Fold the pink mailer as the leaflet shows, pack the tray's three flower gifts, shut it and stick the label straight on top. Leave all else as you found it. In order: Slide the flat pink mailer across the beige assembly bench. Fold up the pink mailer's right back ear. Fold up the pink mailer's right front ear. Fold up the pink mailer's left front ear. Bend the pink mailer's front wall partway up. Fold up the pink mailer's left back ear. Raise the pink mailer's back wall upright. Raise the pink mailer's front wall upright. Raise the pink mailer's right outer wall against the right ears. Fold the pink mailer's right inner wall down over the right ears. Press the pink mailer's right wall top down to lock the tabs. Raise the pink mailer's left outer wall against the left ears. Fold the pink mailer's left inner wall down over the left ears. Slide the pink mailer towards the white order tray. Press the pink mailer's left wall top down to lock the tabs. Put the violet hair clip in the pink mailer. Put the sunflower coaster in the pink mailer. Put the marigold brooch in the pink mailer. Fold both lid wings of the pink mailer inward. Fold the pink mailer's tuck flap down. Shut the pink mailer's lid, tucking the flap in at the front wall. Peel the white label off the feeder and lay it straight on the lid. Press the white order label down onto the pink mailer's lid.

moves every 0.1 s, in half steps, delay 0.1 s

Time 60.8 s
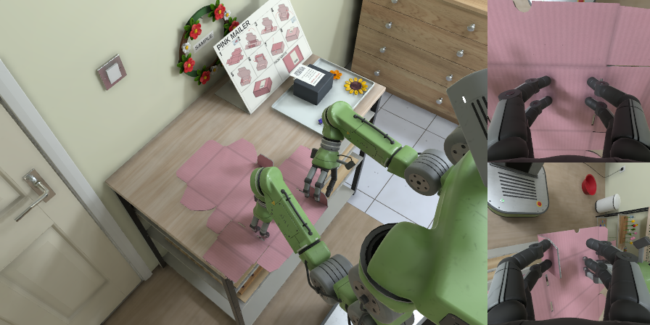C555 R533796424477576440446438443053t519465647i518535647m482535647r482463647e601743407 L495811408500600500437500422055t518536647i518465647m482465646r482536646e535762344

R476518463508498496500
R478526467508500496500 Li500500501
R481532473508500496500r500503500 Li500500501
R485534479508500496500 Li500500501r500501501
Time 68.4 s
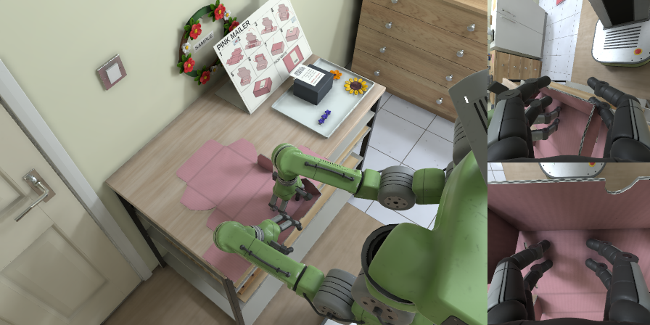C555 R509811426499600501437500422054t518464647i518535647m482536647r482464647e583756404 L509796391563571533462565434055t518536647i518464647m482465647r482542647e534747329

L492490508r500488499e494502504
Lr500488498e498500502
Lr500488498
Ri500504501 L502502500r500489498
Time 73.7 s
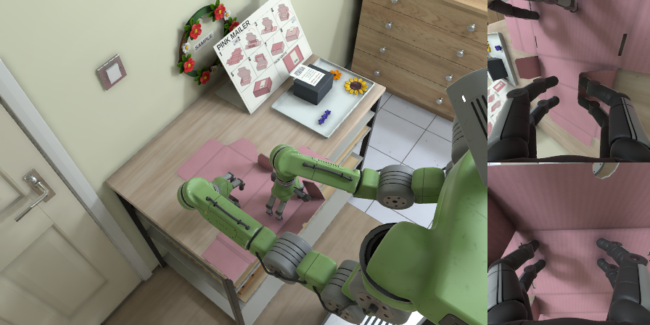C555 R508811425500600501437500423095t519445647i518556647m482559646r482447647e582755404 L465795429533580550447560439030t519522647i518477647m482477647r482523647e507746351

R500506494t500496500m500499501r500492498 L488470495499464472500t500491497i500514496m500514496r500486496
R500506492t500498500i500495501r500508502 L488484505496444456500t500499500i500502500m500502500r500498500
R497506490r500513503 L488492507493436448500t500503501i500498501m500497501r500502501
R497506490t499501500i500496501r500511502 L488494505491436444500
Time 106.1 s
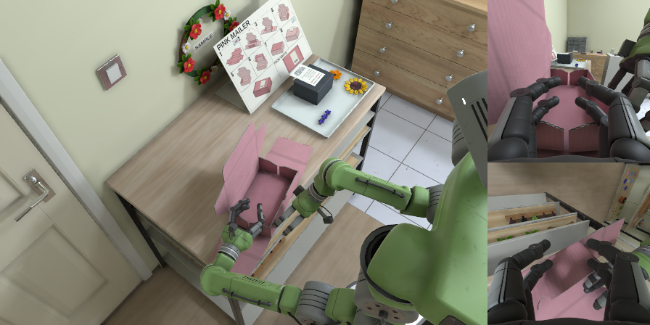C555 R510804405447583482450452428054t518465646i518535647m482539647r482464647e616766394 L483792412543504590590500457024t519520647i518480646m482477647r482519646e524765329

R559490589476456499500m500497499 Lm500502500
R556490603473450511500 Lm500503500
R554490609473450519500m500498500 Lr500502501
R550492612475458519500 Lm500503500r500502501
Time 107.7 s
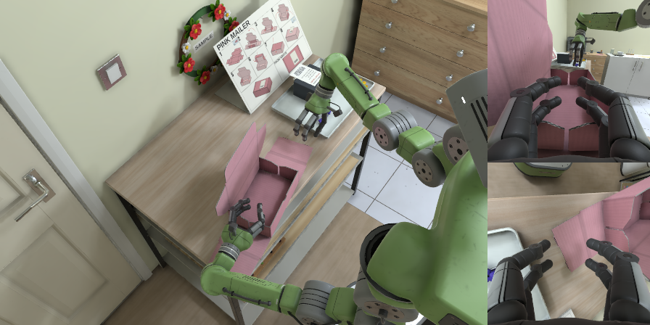C555 R528800490465586462440448439054t518465646i518535647m482535647r482464647e586746445 L483792412543505590590500457024t519520647i518480646m482481646r482520647e524765329

R410506499527486523500
R410506497527484525500 Lm500500501
R412506497527484525500
R412506497527486523500 Lr500501499
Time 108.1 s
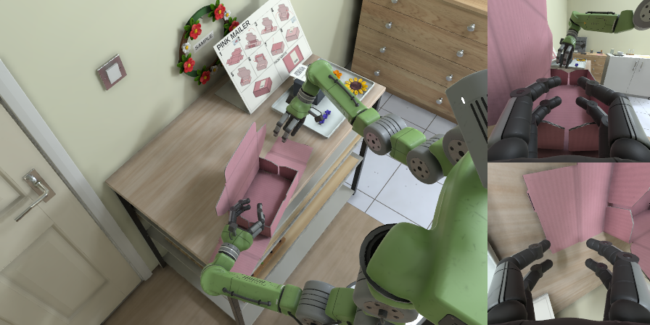C555 R509801492454585474455452425054t518465646i518535647m482535647r482464647e580749444 L483792412543505590590500457024t519520647i518480646m482480646r482520647e524765329

R416506496525486521500
R448504497517492513500
R482502497 Lm500501499
R498500496502500502500 Lr500501501
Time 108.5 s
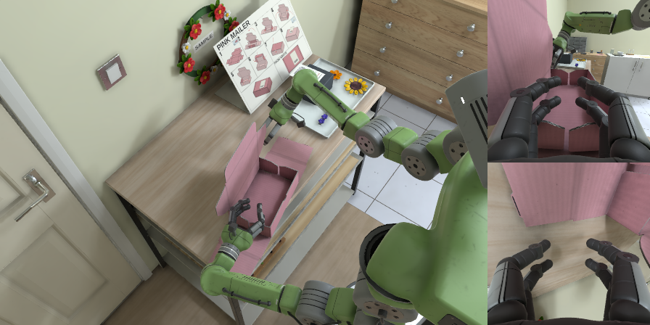C555 R492802492445582482469460414054t518465646i518535647m482535647r482464647e575749443 L483792412543505590590500457024t519520647i518480646m482480647r482520646e524765329

hold
hold
Lr500502501
R500502498
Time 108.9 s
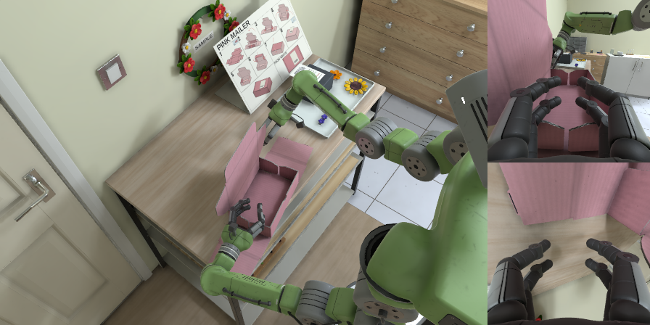C555 R492803492445581483469460414054t518465646i518535647m482535647r482464647e575750442 L483792412543505590590500457024t519520647i518480646m482480646r482520646e524765329

R502512498
R506522498500502500500 Lr500501500
R506524498
R504518498
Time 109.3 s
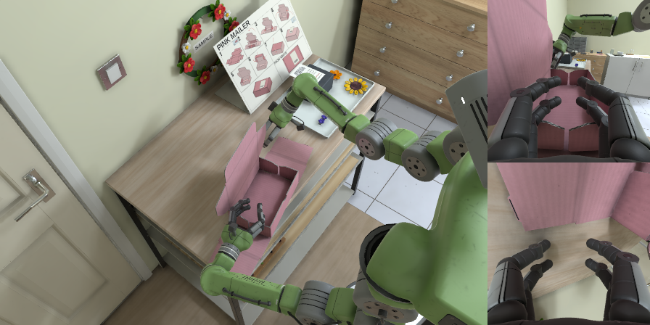C555 R493806491445581483468460414054t518465646i518535647m482535647r482464647e576750442 L483792412543505590590500457024t519520647i518480646m482480646r482520647e524765329

R510510495
R516508491 Lm500500501r500501500
R517506489
R519506487t501497501 L506510498502502500500
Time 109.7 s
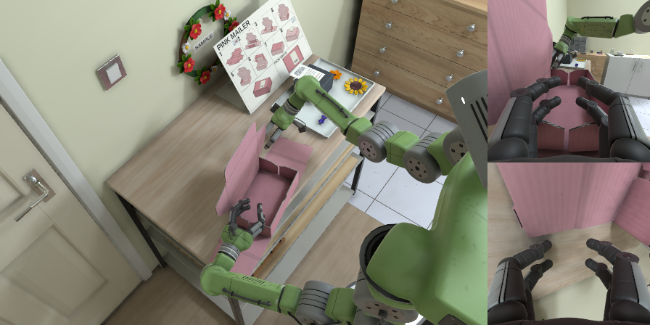C555 R494807491444581484468461414052t518467646i518535647m482535647r482464647e577752441 L483792412543505590590500457024t519520647i518480646m482480647r482520647e524765329

R525506489498504500500t501496501 L506510498502506500500
R531506488498510500500 L506510498502508500500m500501499
R539506486498512498500t501495501 L508510496502512500500
R543506484498514498500t501495501 L508510496502514500500
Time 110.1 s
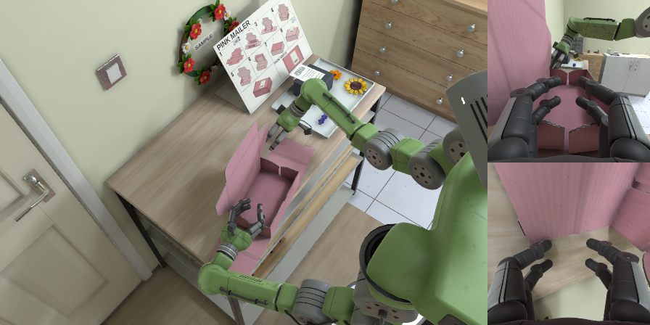C555 R500807489443581486465461415053t518466646i518535647m482535647r482464647e581756437 L483792412547505588588500453024t519520647i518480646m482480647r482520647e522765329

R545506484498514498500 L508510496502514500500
R545508482498514500500t501495501 L508510496502514498500
R543508482498514500500 L508510496502514498500
R541508480498514498500t502495501 L508510496502514500500
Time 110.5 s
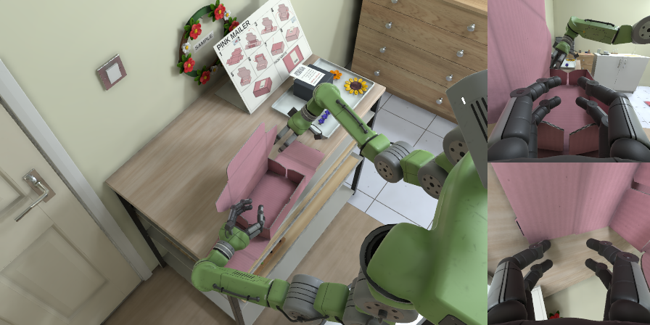C555 R509807486442581493456461419054t518465647i518535647m482535647r482464647e589762429 L484792411556504583583500444024t519520647i518480646m482480647r482520647e517763332

R535508482498512498500 L506510496502512500500
R527504487496508500500 L506510496500510500500
R514490497 Lm500501500
R510474505492500502500t501497500 L506510498502502498500
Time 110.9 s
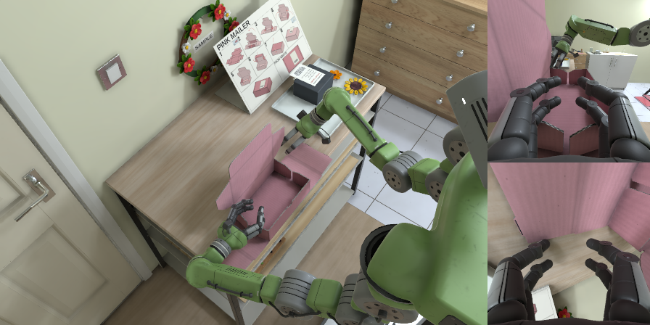C555 R515806484442581496450461423056t519463647i518535647m482535647r482464647e594765423 L484792411562505578579500438024t519520647i518480646m482480647r482520647e512760334

R530458506484496505500t500500499
R562460495478494501500t499503499
R585480478472492495500
R596498465470488492500t499502500
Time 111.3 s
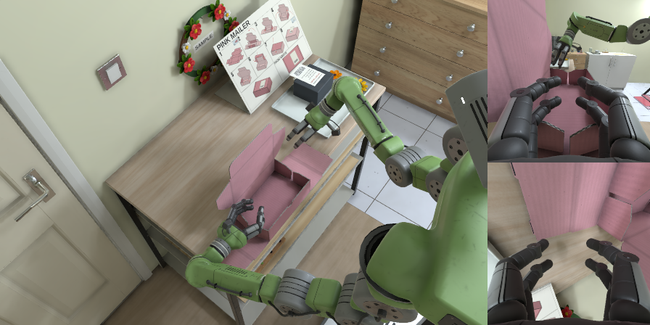C555 R524799483441580485453451427056t519463647i518535647m482535647r482464647e596763425 L484792411562505578578500438024t519520647i518480646m482481646r482520647e512760334

R602508461467486490500
R602510461467488488500
R602510461467488488500
R592510463471488489500
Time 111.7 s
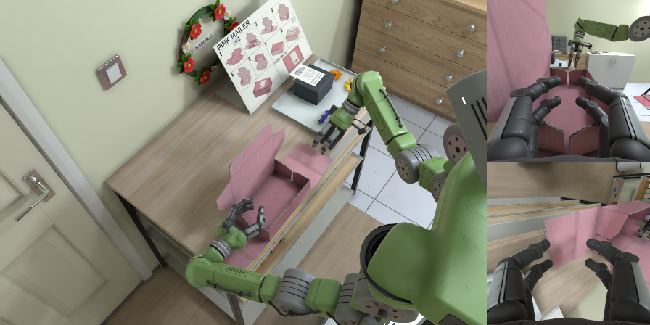C555 R546800474449577462454438436055t518464647i518535647m482535647r482464647e602760425 L484792411562505578578500438024t519520647i518480646m482480647r482520647e511760334

R555506477482492493500
R518502491
R502500496 Lr500502500
Lm500499500
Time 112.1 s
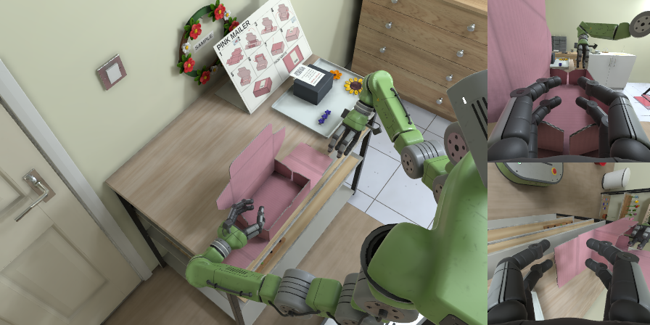C555 R556802470454574452454433441055t518464647i518535647m482535647r482464647e605755426 L484792411562505578578500438024t519520647i518480646m482480647r482520647e511760334

hold
R500504500t500503500i500497500m500497500r500503500
R502526502t500505500i500495500m500495500r500505500e498500506
R502548504500498500500t500505500i500495500m500495500r500505500e498512508 Le496496502
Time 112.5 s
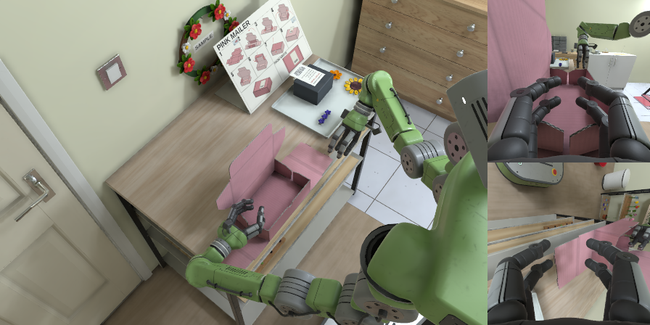C555 R556803470454574451454433441053t518465647i518534647m482534647r482465647e605755426 L484792411562505578578500438024t519520647i518480646m482480647r482520646e511760334

R502556504t500505500i500495500m500495500r500505500
R500552500t500504499i500494499m500494499r500506499 Lm500501500
R487528483t500513497i500482495m500482495r500518495
R472506463t500503499i500495499m500495499r500504499
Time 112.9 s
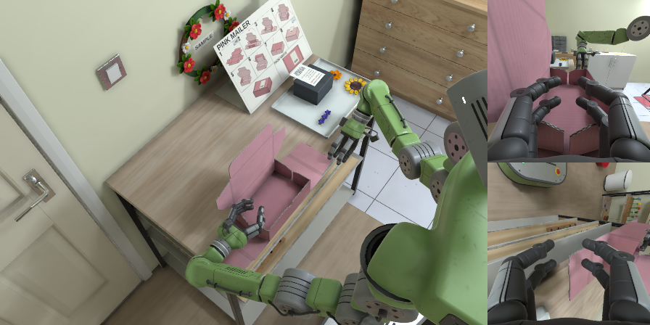C555 R556814471454574450455433441039t518472646i518527646m482527646r482472646e604759428 L484792411562505578578500438024t519520647i518480646m482480647r482520646e511759334

R466498454t500498501i500504501m500504501r500497501
R470492458
R483468477498498498500
R492444496496498496500
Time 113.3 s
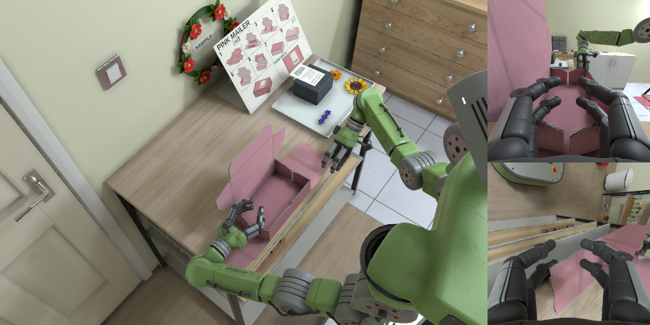C555 R549813462455574451455433441038t518473646i518527646m482527646r482473646e604761421 L484792411562505578578500438024t519520647i518480646m482480647r482520646e511759334

R486436505494496494500
R476436505494496494500
R472436501494496492500 Lr500501501
R470440494494496492500e479438519 Le498504500
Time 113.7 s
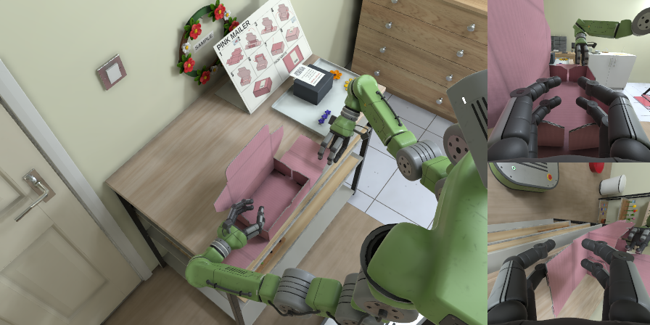C555 R546799463459574447453433442039t518472647i518528646m482528646r482472646e601753424 L484792411562505578578500438024t519520647i518480646m482480647r482520646e511759334

R471442481494496492500e481434511 Le498506500
R473444473494496494500r500501500
R470448468496498496500
R468454462498498498500r500502500
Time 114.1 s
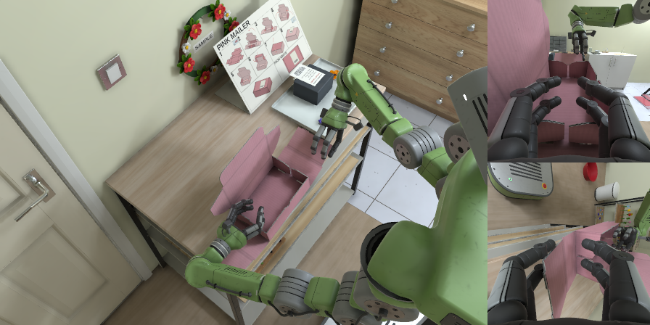C555 R539787459465574443451433444040t518472647i518528646m482528646r482470647e597741426 L484792410562505578578500438024t519520647i518480646m482480647r482521647e511760334

R466458458r500503500
R466464454 Lr500500499
R463472452498500500500r500504500e493506480
R461478450e491520482 Le502508500
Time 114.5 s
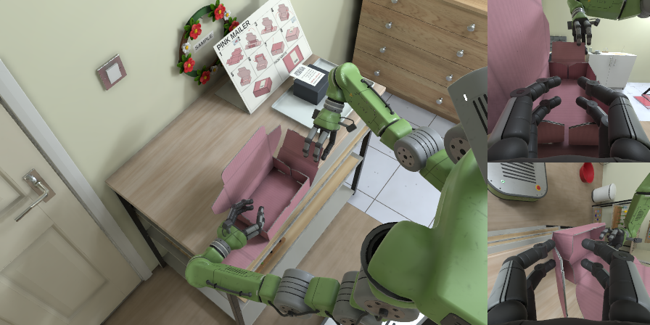C555 R532778449466574442451434444040t518472647i518528646m482528646r482471647e596736422 L484792411562505578578500438024t519520647i518480646m482480647r482520647e511760334

R459486448e491518480
R459494448r500503499e493516480 Le498502502
R461506446e493522482 Le498500502
R461516448r500503499 Lr500501501
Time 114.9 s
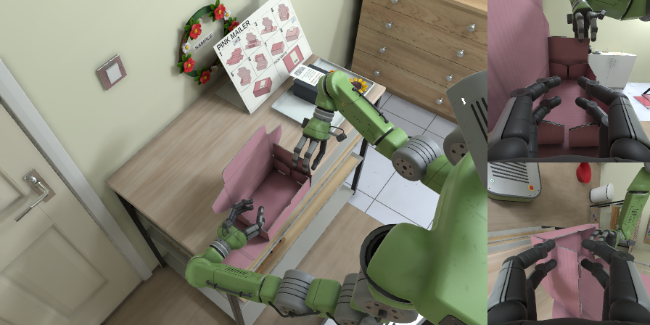C555 R523776438466574442450434444040t518472647i518528646m482528646r482472647e595740417 L484792411562505578578500438024t519520647i518480646m482480647r482519646e512761334

R466530454
R470540462r500507499 Lr500501501
R483528477m500499500
Rr500503500 Lr500501500
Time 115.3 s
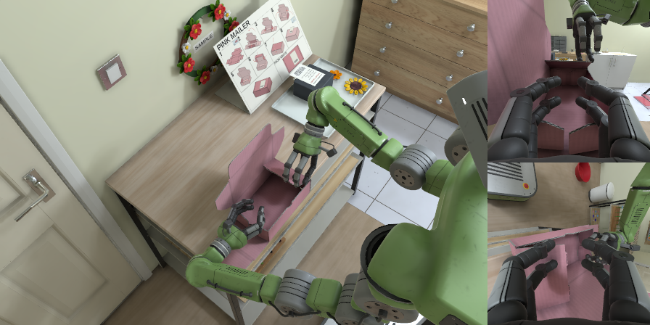C555 R516782429466574442450434444040t518472647i518528646m482529646r482474646e593746414 L484792411562505578578500438024t519520647i518480646m482480647r482520647e512761334

Lr500501500
Rr500499501
R504498506t500503500i500497500m500497500r500502501
R517486527498500502500t500505500i500496500m500495500r500501501
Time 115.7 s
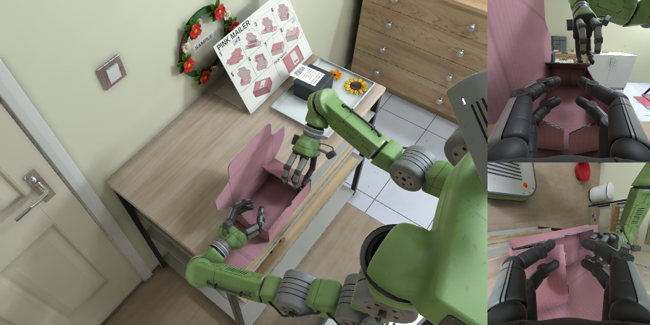C555 R516782429466574442451433444040t518472647i518528646m482528646r482476646e593747413 L484792411562505578578500438024t519520647i518480646m482480647r482520647e512761334

R531476550498500504500i500496500
R539474564498500504500t500504499i500494499m500494499r500504499
R542478570498500506500t500509497i500486496m500487496r500512496
R546492578499502510500t500500501i500499500m500500501r500498500
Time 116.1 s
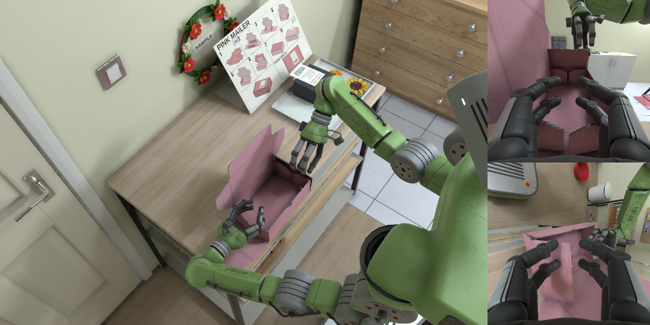C555 R523778440463572441453431445028t518478646i518522646m482522646r482480646e594743417 L484792411562505578578500438024t519520647i518480646m482480647r482520647e512761334

R549508586499504512500t500497501m500503501r500494502
R547516590497504514500m500506502r500492503 Lr500502499
R541522592495504514500i500503501r500497501
R531532589495504510500e498490570
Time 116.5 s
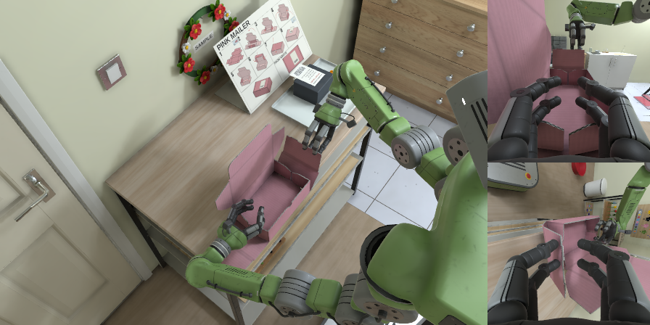C555 R533779459455566440459425448029t518477647i518522646m482522646r482477647e596740426 L484792411562505578578500438024t519520647i518480646m482480647r482519646e512761334

R518548575494502508500
R500572544496500504500 Lr500502501
R485586511 Lm500499500
R471562481
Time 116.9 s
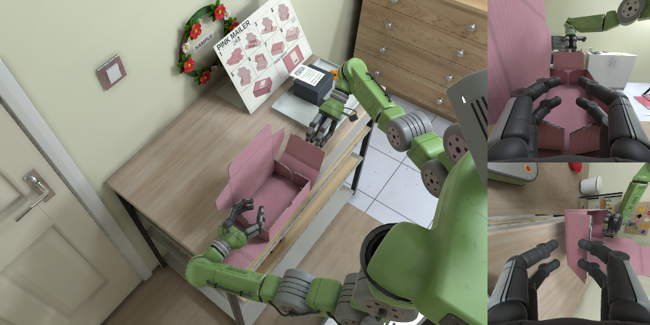C555 R535792473451560437463420453030t518477646i518522646m482522647r482477647e595741440 L484792411562505578578500438024t519520647i518480646m482480647r482520646e512760334

R464528462
R461498452
R461480450
R461476450 Lr500501501
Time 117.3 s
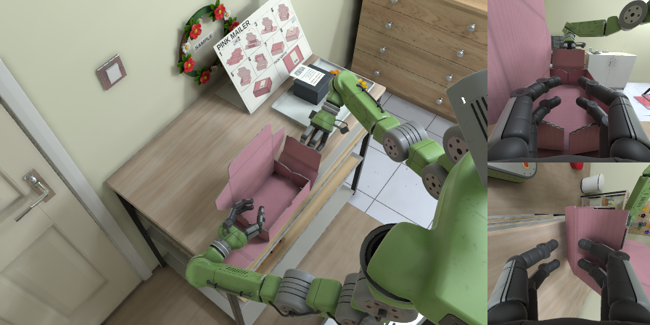C555 R528796465451561438462421452030t518477646i518522646m482522647r482477647e593748437 L484792411562505578578500438024t519520647i518480646m482480647r482520646e512760334

R461480450m500501500
R461486450
R463494452502500500500
R470502460514502493500i500501500
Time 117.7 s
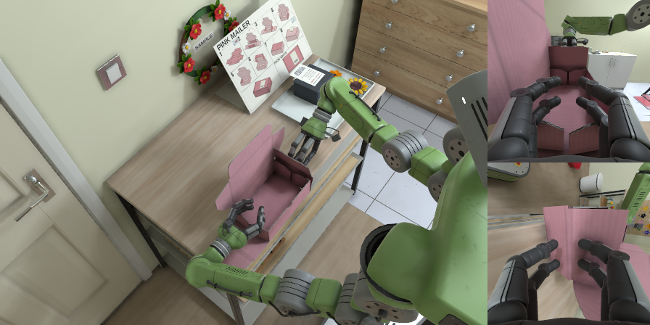C555 R519793454451562438462422451029t518477646i518522646m482522646r482477647e592749429 L484792411562505578578500438024t519520647i518480646m482479647r482520647e512760334

R478506469527504487500 Lm500501500
R487506479535502478500i500502501
R491508484538500470500 Lr500500499
R491510486540500466500i500504502
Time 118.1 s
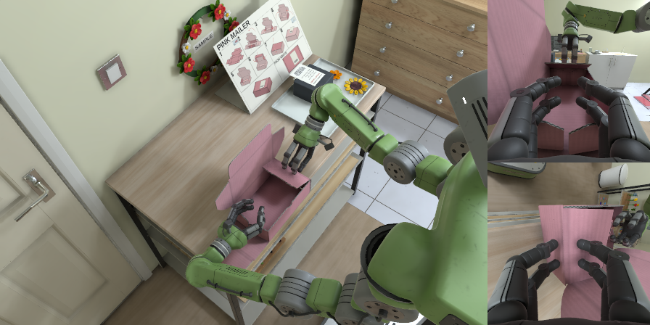C555 R515794450460579454452439437028t518477646i518520645m482523646r482477647e591751421 L485792411562505578578500438024t519520647i518480646m482480647r482520647e512760334

R491512488542502466500i500504502
R493516490542502466500i500504502
R496518492542500468500
R496524492539500472500i500502501 Lr500502501
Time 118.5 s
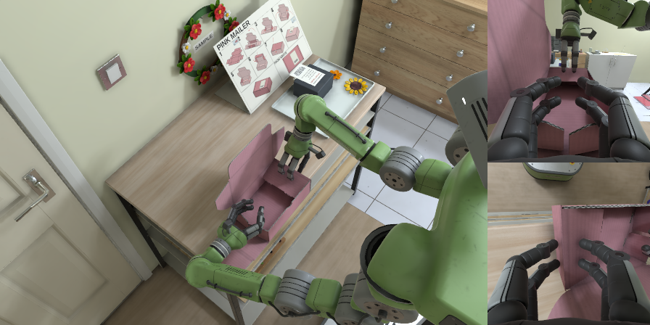C555 R514797448482597482440474424032t518477646i518524647m482523646r482477647e587750415 L484792411562505578578500438024t519520647i518480646m482480647r482519646e512760334

R498534494533502476500
R500544498521502483500i500499500
R502546500510500491500m500499500
R502530500i500498499e498520498 Le498500500
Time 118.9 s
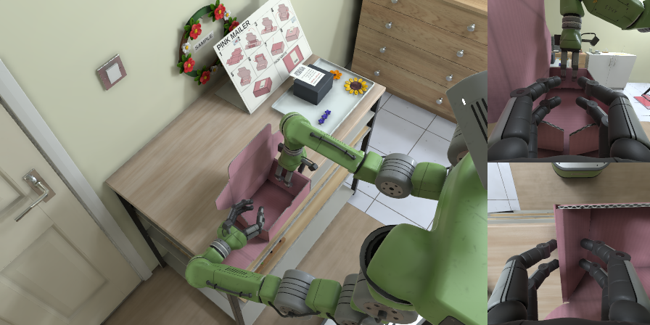C555 R513804447496600501438499422033t518477646i518526648m482524646r482477647e583752411 L484792410562505578578500438024t519520647i518480646m482480647r482520647e512760334

Ri500497499m500498500
R502502502
hold
Ri500497499
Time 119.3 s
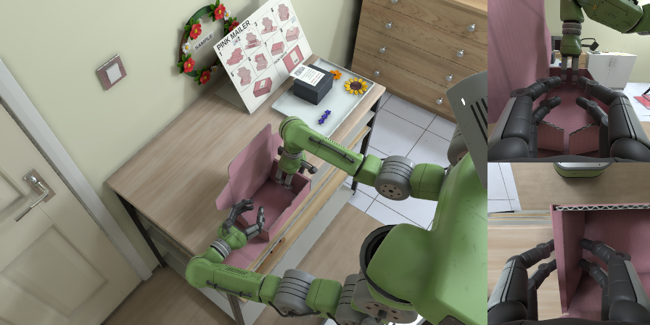C555 R514807447497600502438499421032t518477646i518525647m482524647r482477647e583754411 L484792410562505578578500438024t519520647i518480646m482480647r482520647e512760334

Rm500498500
R502500502t500503500i500499500m500499500r500503500
R504500504t500505500m500501500r500505500 Lr500501500
R506500506m500501500r500505500
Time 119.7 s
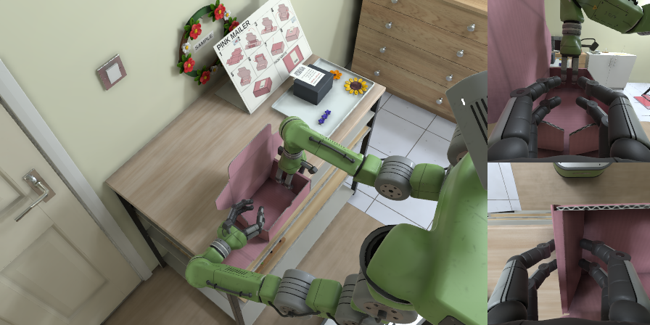C555 R514807448497600502438499422030t518478646i518525647m482524647r482478647e583754411 L484792410562505578578500438024t519520647i518480646m482480647r482520647e511760334

R506500508t500505500r500505500
R506500508t500505500r500505500
R506500508t500505500r500505500
R506498506t500505500i500498499m500499500r500505500
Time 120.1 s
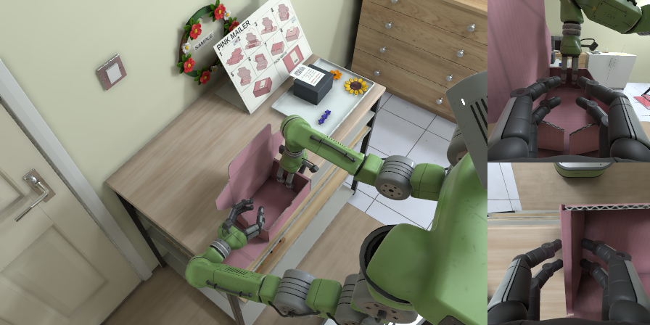C555 R515807449497600502438499421026t518485646i518527647m482526647r482484647e584754411 L484792410562505578578500438024t519520647i518480646m482480647r482520647e512760334

Rt500505500m500499500r500505500
R502500504t500507497i500484495m500485496r500511495
Rt500516491i500468487m500469488r500525486
Rt500525484i500454476m500455476r500536475
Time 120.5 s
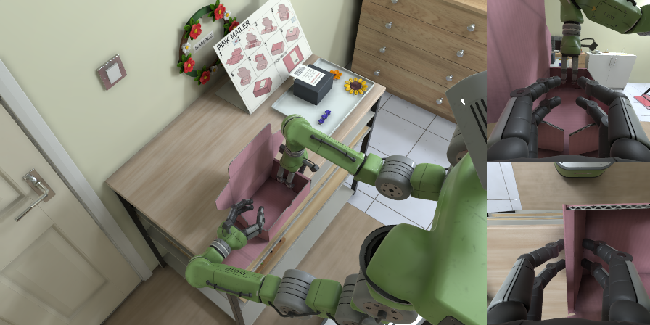C555 R515807449497600502438499421020t519490646i518526647m482526647r482490646e584754411 L484792410562505578578500438024t519520647i518480646m482480647r482520647e512760334

Rt500526483i500455475m500456475r500537473
Ri500462479m500463479
Rt500523486i500467482m500468482r500533477
hold
R502498498t500522486
